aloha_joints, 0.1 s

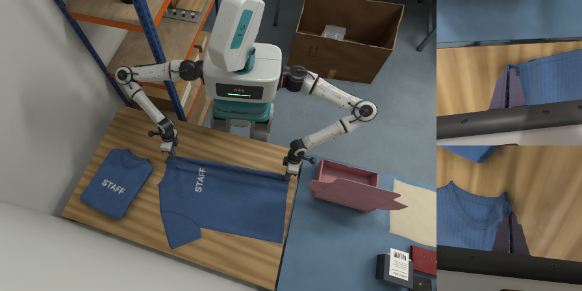R joints 52 85 -83 132 -127 63 -30, 335 -343 41, 23 -1 -97, -97 5 -23, 4. L joints 91 68 -122 128 -124 60 -22, 375 284 41, 23 -1 -97, 97 -5 23, 4. Torso joints 388. Base. Camera 835 65 1397, -40 -11 -91, -14 99 -6
[1.587, 1.181, -2.134, 2.229, -2.156, 1.045, -0.392, 0.03, 0.905, 1.478, -1.452, 2.307, -2.211, 1.093, -0.528, 0.03, 0.388, 0.000, 0.000, 0.000]

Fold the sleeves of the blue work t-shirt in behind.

[1.546, 1.197, -2.149, 2.251, -2.245, 1.024, -0.350, 0.01, 0.862, 1.488, -1.480, 2.321, -2.295, 1.046, -0.481, 0.02, 0.388, 0.000, 0.000, 0.000]
